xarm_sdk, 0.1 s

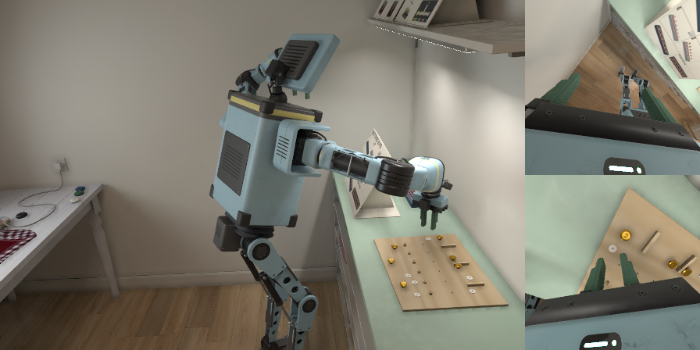R 417 -455 871, 0 1 -100, 23 -97 -1, 27. L 380 338 1248, 0 0 -100, 0 -100 0, 110. Base. Camera -657 -1427 1670, 38 85 -37, 89 -44 -10
right.set_servo_cartesian([416.9, -455.1, 871.3, -179.6, -0.1, 13.6])
right.set_gripper_position(211)
left.set_servo_cartesian([379.8, 337.8, 1248.4, -179.7, -0.2, 0.0])
left.set_gripper_position(850)
base.move(0.0, 0.0, 0.0)

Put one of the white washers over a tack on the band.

right.set_servo_cartesian([416.8, -455.4, 866.8, -179.6, -0.1, 13.5])
left.set_servo_cartesian([379.4, 337.6, 1248.5, -179.7, -0.2, 0.0])
base.move(-0.1, -0.1, 0.0)
